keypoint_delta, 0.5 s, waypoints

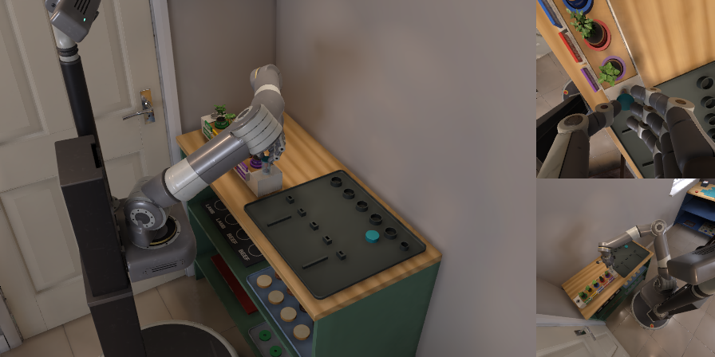R -5 1146 1572, 0 100 1, 100 0 3, 13, tips 0 -19 175, 30 17 178, 0 17 178, -30 13 178. Base. Camera 1309, 0 62 78, 100 0 0

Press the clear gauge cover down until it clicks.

R500500500513500500487500500t500507500i500493500m500493500r500494500 B500500500
